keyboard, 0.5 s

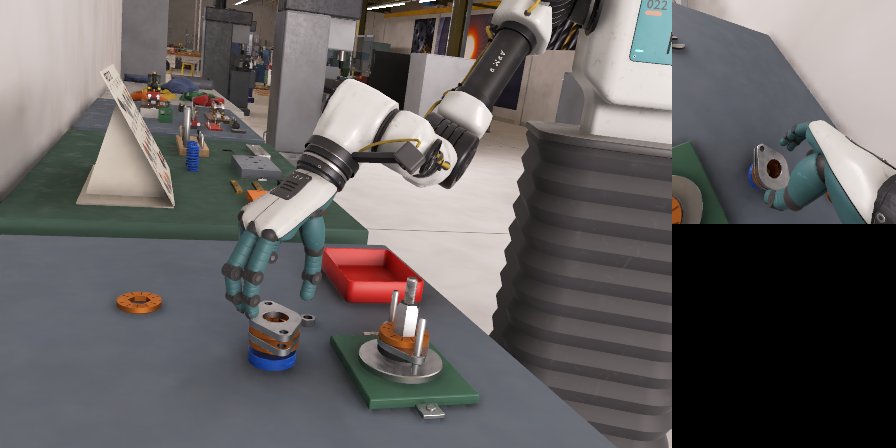R -35 255 651, -1 100 2, -73 1 -69, 67, tips 15 6 125, 24 88 125, 6 88 125, -10 41 64, -22 40 58. Base. Camera 333, 3 25 97, 99 -11 0

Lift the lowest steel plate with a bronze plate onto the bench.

> d79 r55 w1 ring 0 -1 1 little 1 -1 2
